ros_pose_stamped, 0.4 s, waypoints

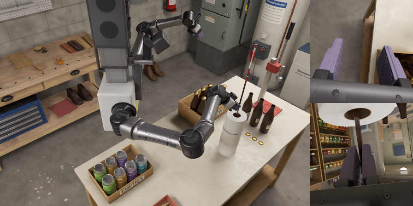R 639 -79 364, 74 18 -64, -24 97 0, 7. L 480 575 472, 47 36 -81, 61 -79 0, 54. Base. Camera 242 -1130 1264, -3 76 -65, 100 4 -1
right_pose: {position: {x: 0.6393, y: -0.0794, z: 0.3640}, orientation: {x: -0.111, y: 0.900, z: 0.049, w: 0.419}}
right_gripper: {position: 0.0073}
left_pose: {position: {x: 0.4797, y: 0.5748, z: 0.4717}, orientation: {x: -0.900, y: -0.307, z: -0.293, w: 0.099}}
left_gripper: {position: 0.0536}
base: {forward: 0.0000, left: 0.0000, turn_left: 0.000}

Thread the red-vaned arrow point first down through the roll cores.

right_pose: {position: {x: 0.6395, y: -0.0794, z: 0.3541}, orientation: {x: -0.109, y: 0.900, z: 0.054, w: 0.418}}
left_pose: {position: {x: 0.4798, y: 0.5748, z: 0.4717}, orientation: {x: -0.898, y: -0.310, z: -0.294, w: 0.103}}
base: {forward: -0.0001, left: -0.0002, turn_left: 0.001}
